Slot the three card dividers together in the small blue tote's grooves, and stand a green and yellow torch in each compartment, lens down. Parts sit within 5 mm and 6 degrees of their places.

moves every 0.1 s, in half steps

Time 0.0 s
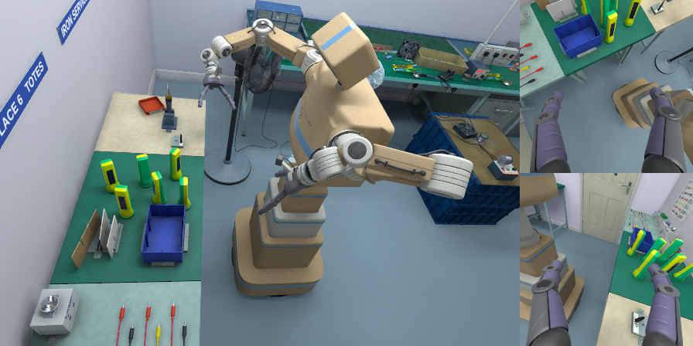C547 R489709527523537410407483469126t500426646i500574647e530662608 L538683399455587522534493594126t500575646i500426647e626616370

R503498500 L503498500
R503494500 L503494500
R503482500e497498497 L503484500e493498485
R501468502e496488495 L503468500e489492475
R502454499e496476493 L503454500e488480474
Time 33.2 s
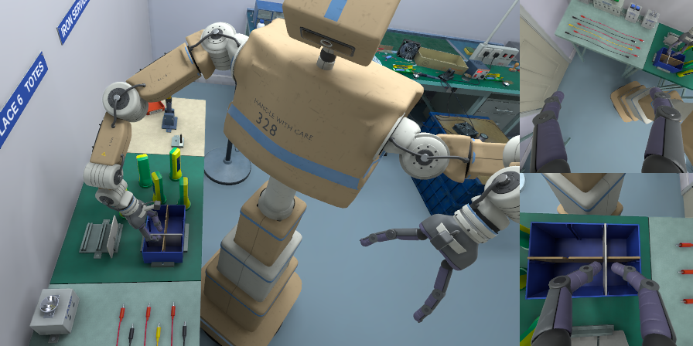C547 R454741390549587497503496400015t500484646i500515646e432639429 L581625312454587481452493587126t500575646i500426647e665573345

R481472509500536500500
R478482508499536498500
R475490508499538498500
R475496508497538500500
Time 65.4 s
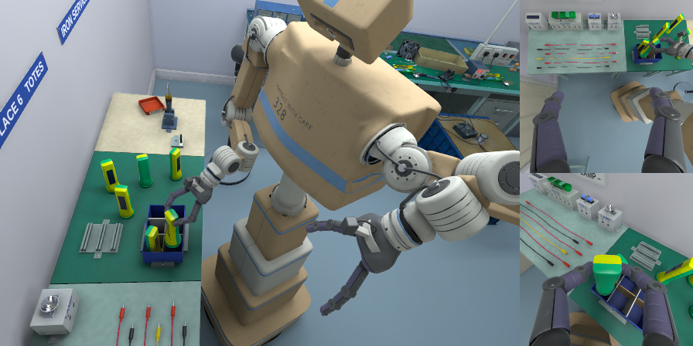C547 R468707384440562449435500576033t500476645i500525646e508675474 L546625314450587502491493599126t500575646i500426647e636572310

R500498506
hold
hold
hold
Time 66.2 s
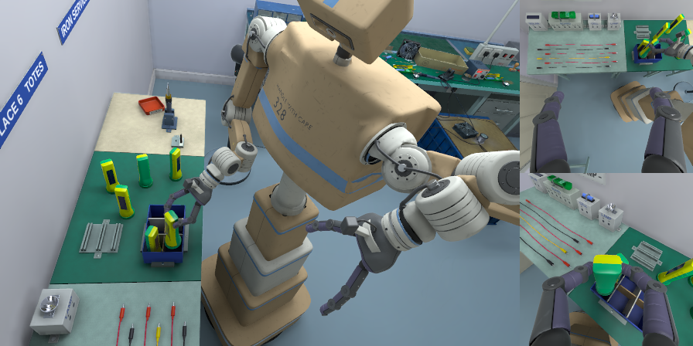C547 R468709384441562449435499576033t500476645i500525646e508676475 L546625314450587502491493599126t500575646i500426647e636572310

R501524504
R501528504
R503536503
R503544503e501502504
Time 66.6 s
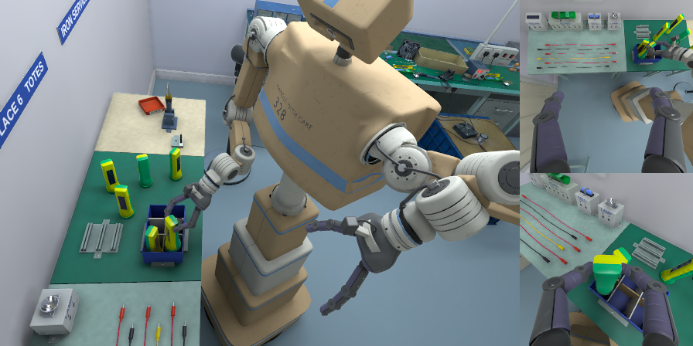C547 R468715384440562449435499576033t500476645i500525646e509676476 L546625314450587502491493599126t500575646i500426647e636572310

R501550502e500502503
R500552503
R501548504
R501540504
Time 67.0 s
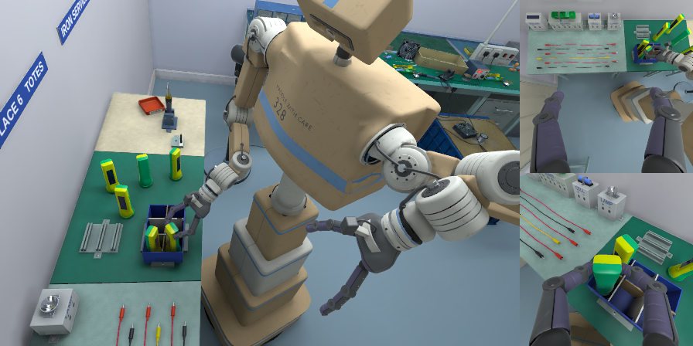C547 R468727384440562449435499576033t500476645i500525646e510676476 L546625314450587502491493599126t500575646i500426647e636572310

R503528503
R503518503
R500508503
hold
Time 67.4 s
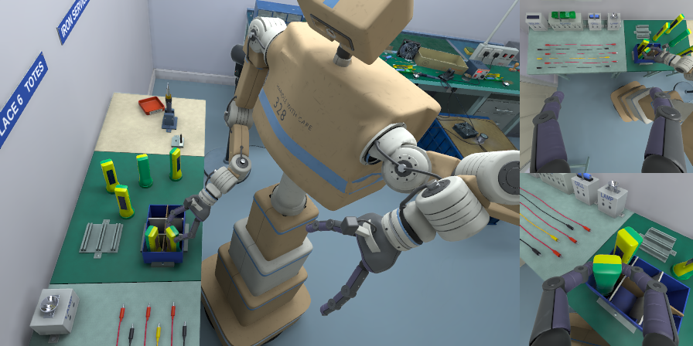C547 R468730384441562449435499576033t500476645i500525646e511676475 L546625314450587502491493599126t500575646i500426647e636572310

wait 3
Rt500514495i500479493
Rt500499500i500499500
Rt500498500i500502500
Rt500496500i500504500
Rt500494500i500505500
Rt500494500i500506500
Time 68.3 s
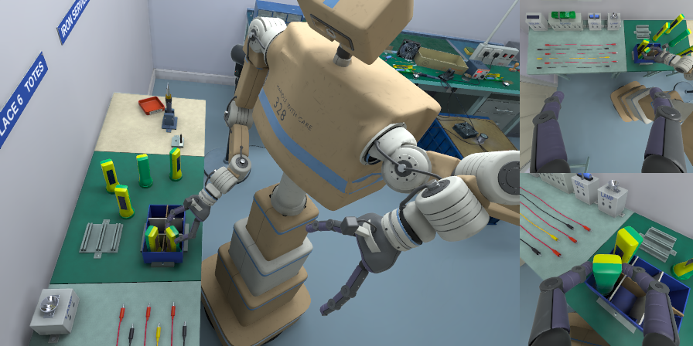C547 R468731384441563449435499576041t500471646i500529646e511676475 L546625314450587502491493599126t500575646i500426647e636572310

Ri500503500
hold
R502486506
R505466509
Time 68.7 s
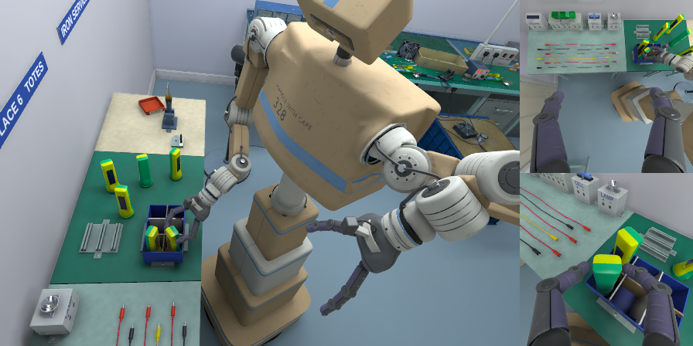C547 R468730384441562449435499576048t500467646i500532646e511676476 L546625314450587502491493599126t500575646i500426647e636572310

R503448513500504500500t500502500i500497500e494498505
R493442519500512500500t500511498i500484497
R474454528498522501500t500504500i500494500
R453476541498528501500t500513497i500481495
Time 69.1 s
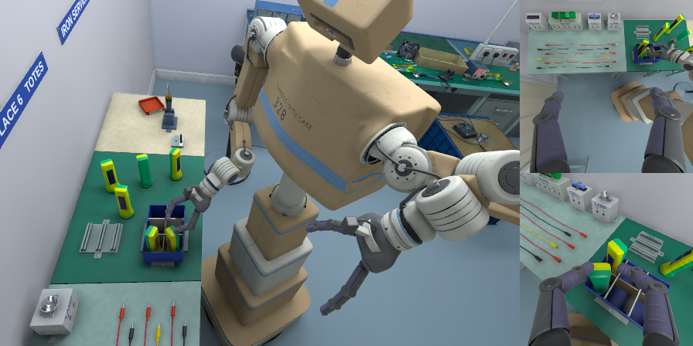C547 R466720388437562454441500581032t500474645i500523645e510676476 L546625314450587502491493599126t500575646i500426647e636572310

R434494552500532503500t500497502i500506502
R419502565500536503500e485498495
R409504572500540503500t500493502e479496494
R409504572500538503500e478496493
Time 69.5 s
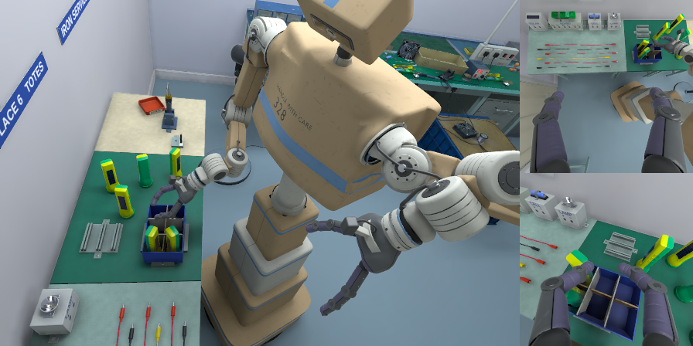C547 R450720400427561470462499592038t500472646i500527647e508676476 L546625314450587502491493599126t500575646i500426647e636572310

R409502572498538501500e478494490
R409502572498538501500e475494487
R412502566500536503500e474492483
R428502557500530503500e477492483
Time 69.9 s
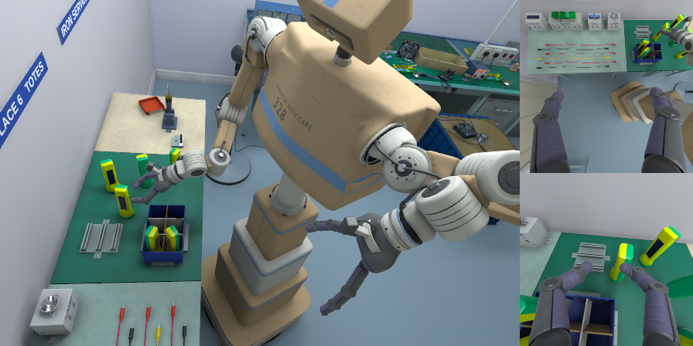C547 R431721414421560490487500599041t500471646i500528647e503675474 L546625314450587502491493599126t500575646i500426647e637573310

R446500544498524501500e481492485
R465500530500516500500
R482498516500508500500
hold
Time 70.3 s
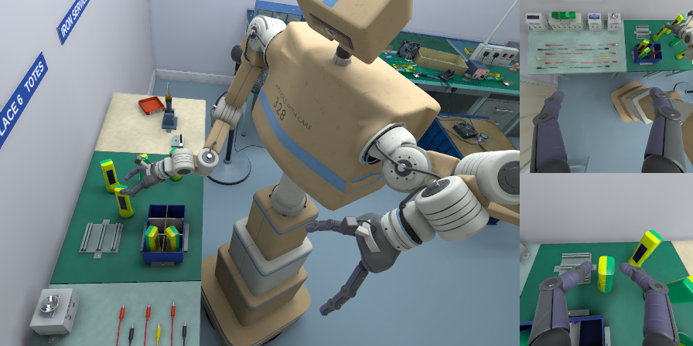C547 R423721421420560500499500600041t500471646i500528647e500673472 L546625314450587502491493599126t500575646i500426647e637573310

hold
hold
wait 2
R494512502
R489526502
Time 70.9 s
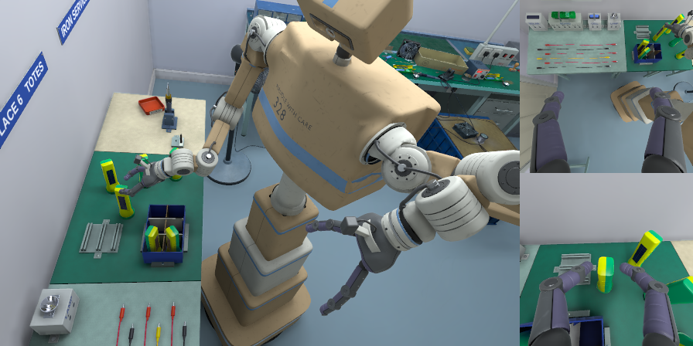C547 R422722421420560500500500600041t500471646i500528647e500673472 L546625314450587502491493599126t500575646i500426647e637573310

R489532502
R490530501t500505500i500495500
R490526504
R491524502t500505500i500495500
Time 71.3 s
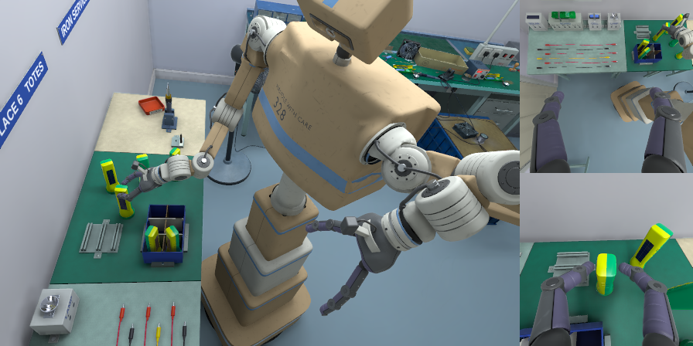C547 R420729421420560500500500600034t500475646i500525647e500673470 L546625314450587502491493599126t500575646i500426647e637573310

Rt500505500i500495500
R500502503t500505500i500495500
R501498504t500505500i500495500
Rt500505498i500492497
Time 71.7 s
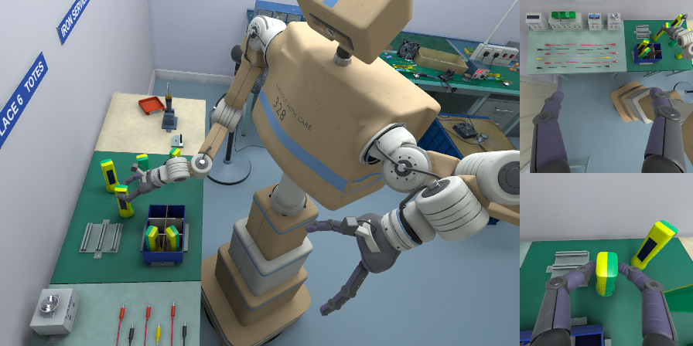C547 R419731421420560500500500600027t500479647i500522647e500673469 L546625314450587502491493599126t500575646i500426647e637573310

Rt500515494i500477491
Rt500524489i500465482
Rt500526487i500462479
Rt500526487
R500494503
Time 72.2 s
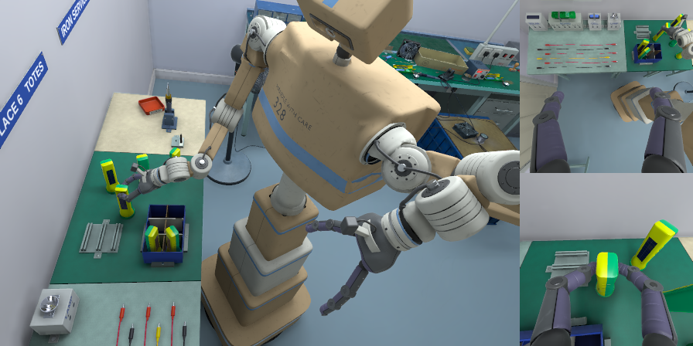C547 R419731421420560500499500600023t500481645i500520646e500673469 L546625314450587502491493599126t500575646i500426647e637573310

R500478503500498500500i500462480
R503458503500494500500t500525488
R509438498500484500500e487502549
R516426494500476500500e484500561
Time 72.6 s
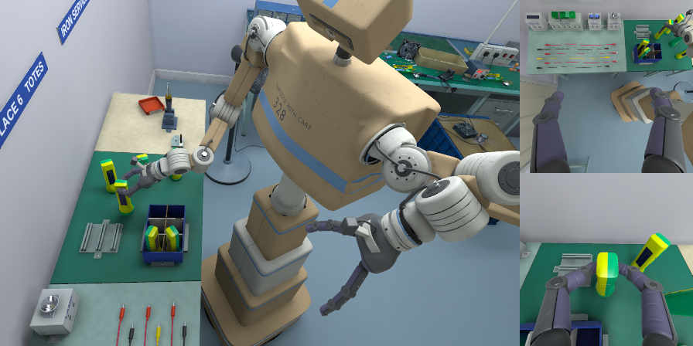C547 R420722420420560494492500600023t500481645i500520646e499673474 L546625314450587502491493599126t500575646i500426647e637573310

R529430485500470500500e489498560
R541436477498464501500e493496556
R553448467498462501500e498498549
R562454459498462501500e502498538
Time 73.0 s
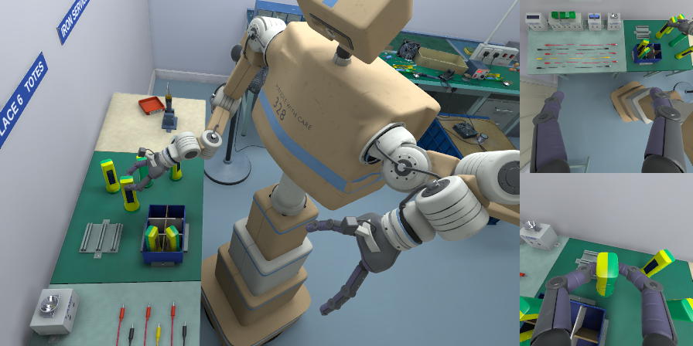C547 R427711415423560477471500596023t500481645i500520646e498673486 L546625314450587502491493599126t500575646i500426647e637573310

R571466454500462500500e504498529
R573474453500462500500
R573488453500464500500
R568498456498466501500
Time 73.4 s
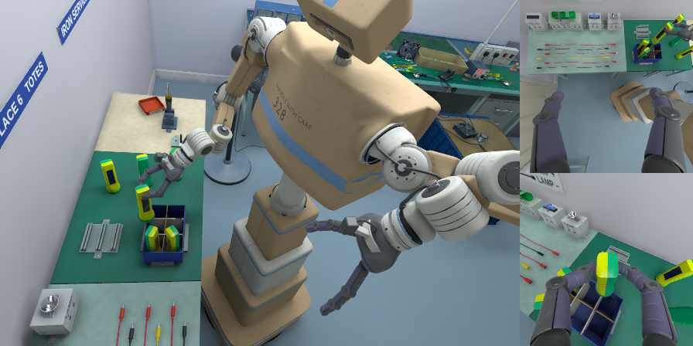C547 R444706403434560455444499583023t500481645i500520646e499673491 L546625314450587502491493599126t500575646i500426647e637573310

R555502465498474501500
R537502478499482498500
R519500489499490498500
hold
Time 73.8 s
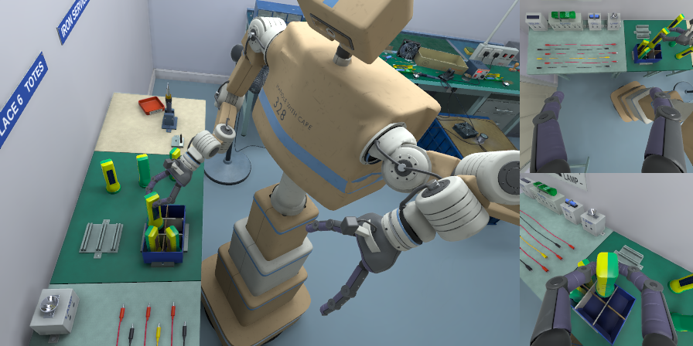C547 R451707398439560448435500576023t500481645i500520646e501673492 L546625314450587502491493599126t500575646i500426647e636573310

hold
hold
hold
R501500502501498502500
R501504502
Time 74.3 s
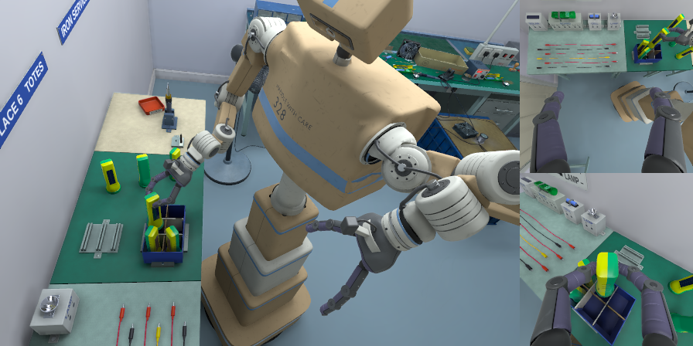C547 R451707398439560448435499576023t500481645i500520646e500673493 L546625314450587502491493599126t500575646i500426647e637573310

R501512502e494498500
R501518502
R500522503
R501528504
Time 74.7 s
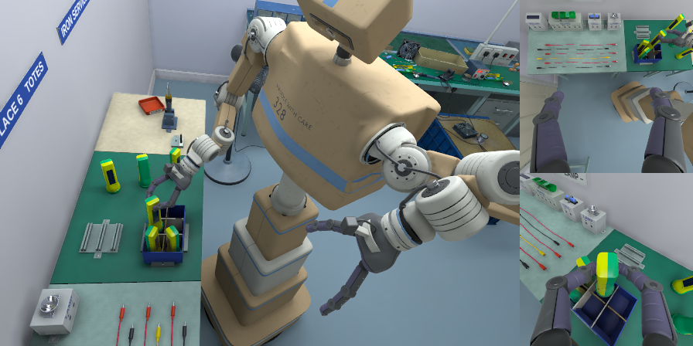C547 R451712398439560448434499575023t500481645i500520646e500673493 L546625314450587502491493599126t500575646i500426647e637573310

R503536503
R503542503
R503550503
R501552504
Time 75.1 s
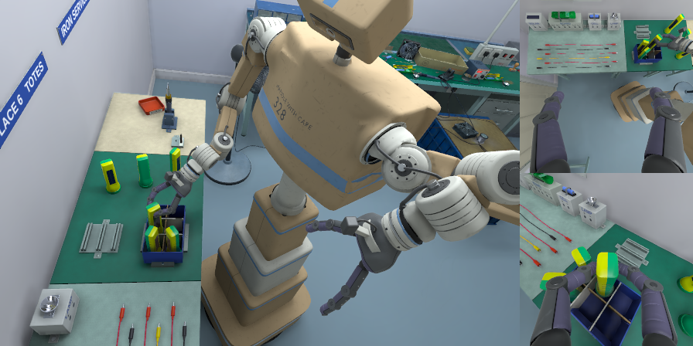C547 R451722398439560448434499575023t500481645i500520646e502674492 L546625314450587502491493599126t500575646i500426647e637573310

R501548504
R500540503e499502490
R500528503
R501518502
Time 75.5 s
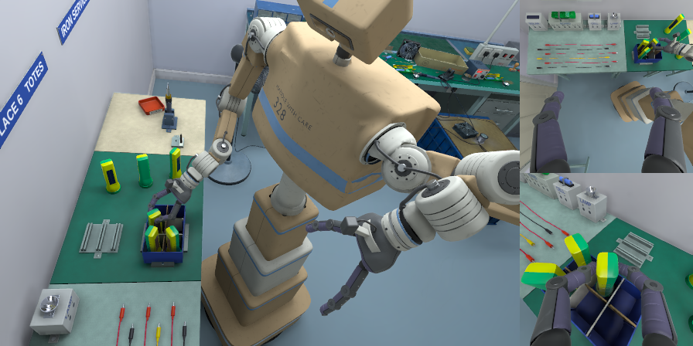C547 R451730398439560448434499575023t500481645i500520646e503674490 L546625314450587502491493599126t500575646i500426647e637573310

R503508503
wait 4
Rt500513495i500479492
Rt500500501i500499500
Rt500498500i500502500
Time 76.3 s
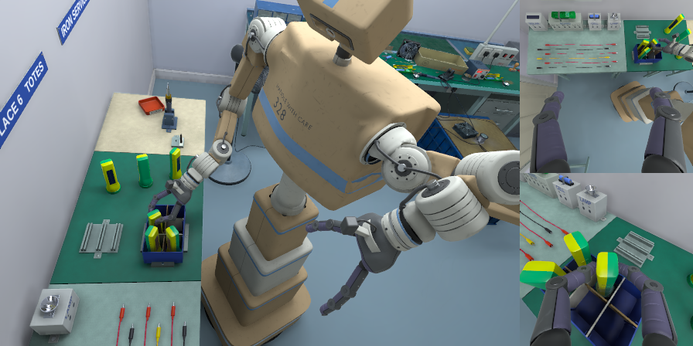C547 R451730398439560448434499575025t500480646i500521647e503674489 L546625314450587502491493599126t500575646i500426647e636573310

Rt500496500i500504500
Rt500494500i500505500
R500498503t500493500i500505500
Rt500496500i500503500
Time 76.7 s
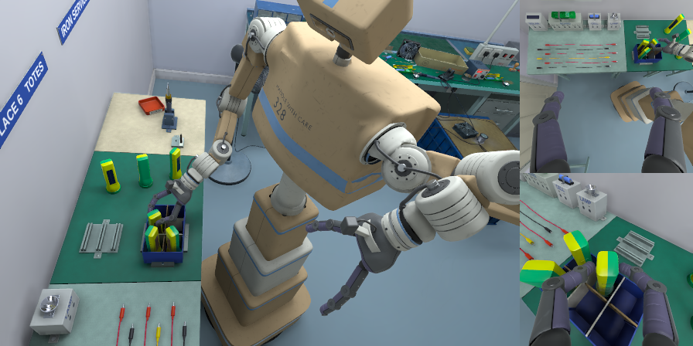C547 R451731398439560448434499575036t500474646i500526647e503674489 L546625314450587502491493599126t500575646i500426647e636573310

hold
R501486504
R505470506
R505452514t500499500i500501500
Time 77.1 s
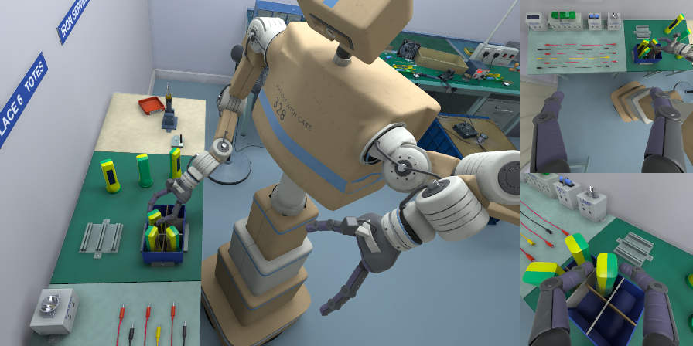C547 R451728398439560448434499575039t500472646i500527647e503674491 L546625314450587502491493599126t500575646i500426647e637573310

R501442526500504500500
R493450546500508500500e490490540
R481474572500510500500
R471494592500512500500
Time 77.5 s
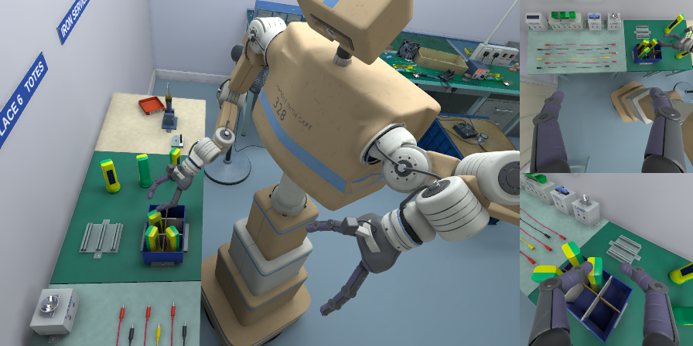C547 R450719407437560451438499578041t500471646i500528647e502672499 L546625314450587502491493599126t500575646i500426647e636573310

R466502598500512500500
R465504600500510500500
R465502600499510498500e485460571
R466502601499512498500e483456568
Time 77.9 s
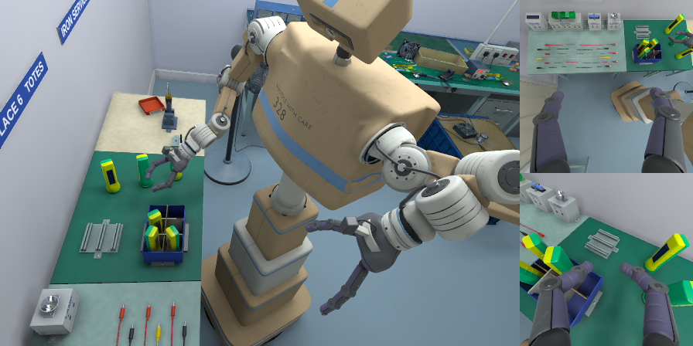C547 R443720427434560455444500583041t500471646i500528647e501666514 L546625315450587502491493599126t500575646i500426647e636573310

R466502601500512500500
R466502598502510499500
R466502598502510499500
R470502590500510500500
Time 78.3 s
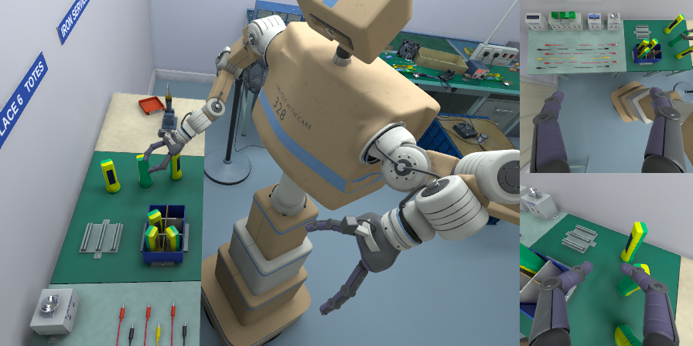C547 R435721448431561461450500587041t500471646i500528647e498656527 L546625315450587502491493599126t500575646i500426647e636573310

R473502576500510500500
R482500555
R489498536500504500500
R496498520
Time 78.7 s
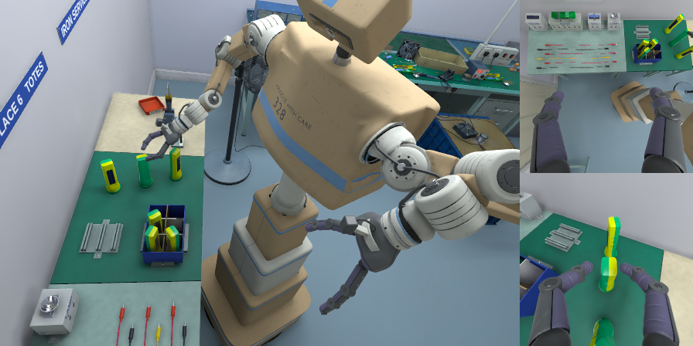C547 R431721460430561464454500589041t500471646i500528647e497650532 L546625315450587502491493599126t500575646i500426647e636573310

hold
hold
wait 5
R503498500
hold
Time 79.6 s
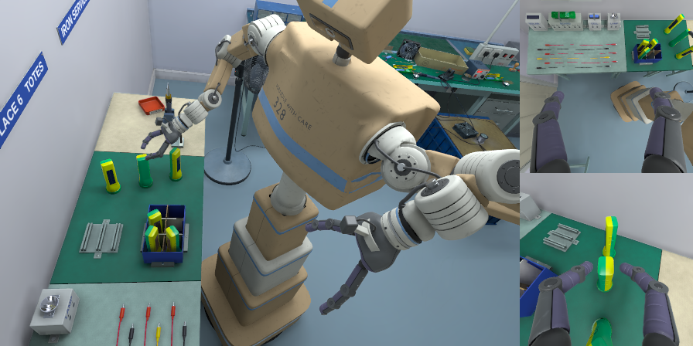C547 R431721461430561464455500589041t500471646i500528647e497649532 L546625315450587502491493599126t500575646i500426647e636573310

hold
hold
R496510498
R492524497500498500500e494512484
R490532495
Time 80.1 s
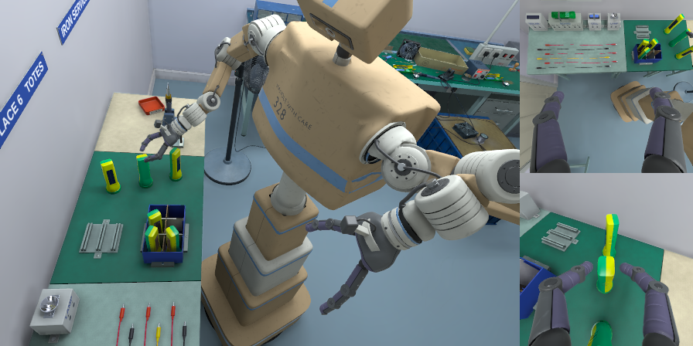C547 R429725460430561464454500589041t500471646i500528647e497651531 L546625315450587501491493599126t500575646i500426647e636572310

R492532497t500504500i500495500
R493530495
R495524497t500504500i500495500
R499512498t500504500i500495500
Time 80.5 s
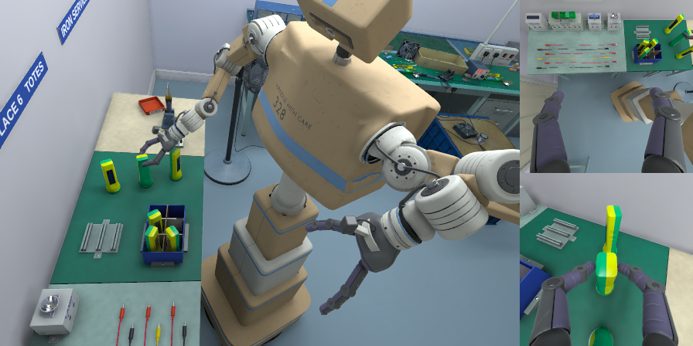C547 R428731459430561464454500589032t500475646i500523647e497655527 L546625315450587501491493599126t500575646i500426647e636572310

Rt500504500i500495500
R501498502t500504500i500495500
Rt500499500i500498499
Rt500509497i500484494
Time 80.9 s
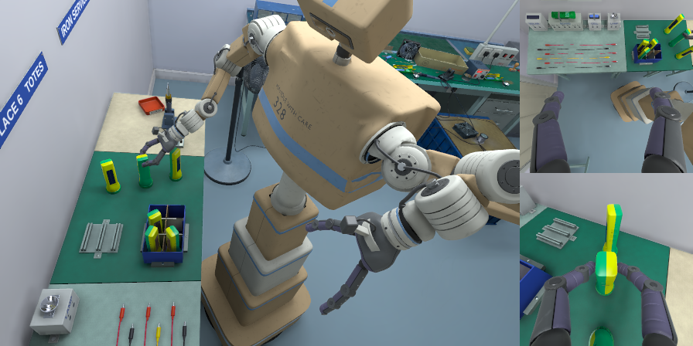C547 R428731459430561464454500589028t500477646i500521647e497655526 L546625315450587502491493599126t500575646i500426647e636572310

Rt500520492i500471486
Rt500527487i500463480
Rt500526488i500465481
R501494502t500526488i500464481
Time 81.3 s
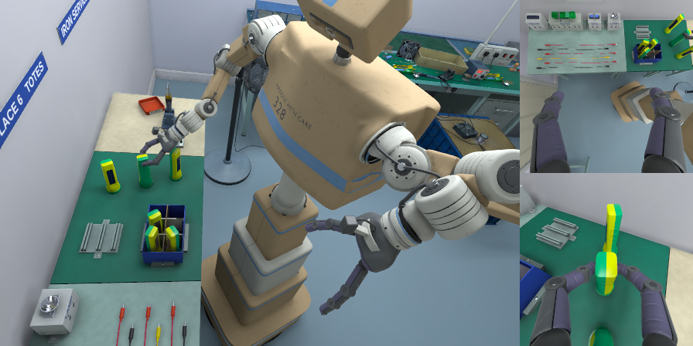C547 R428731459430561464454500589023t500479645i500519646e497655526 L546625315450587501491493599126t500575646i500426647e636572310

R501478502
R504458499500498500500
R514434488500496500500
R523420475500494500500
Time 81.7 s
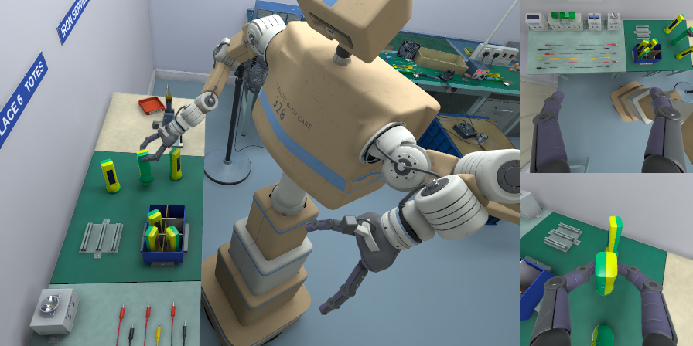C547 R429721458431562463452500588023t500480645i500519646e496651530 L546625315450587501491493599126t500575646i500426647e636572310

R540422455500492500500e491480514
R554436440500490500500e499502498
R563446426498490501500e512526484
R565454425498492501500
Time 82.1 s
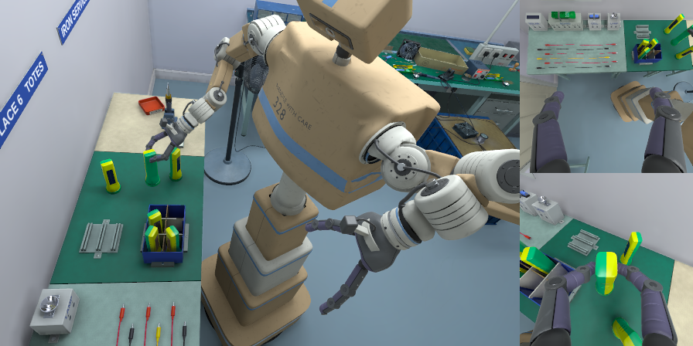C547 R438710446433562459447500585023t500480645i500519646e496651530 L546625315450587502491493599126t500575646i500426647e636573310

R568464422500492500500
R572474419500490500500
R572486419498490501500
R569494418498492501500
